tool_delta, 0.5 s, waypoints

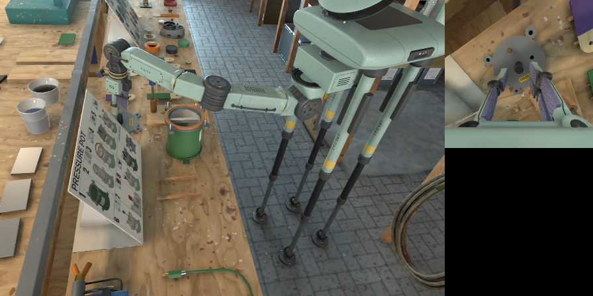R -326 794 1056, -10 99 3, 32 0 95, 40. Base. Camera 879, 7 67 73, 100 -10 0

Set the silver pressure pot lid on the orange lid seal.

R496499545500500500499
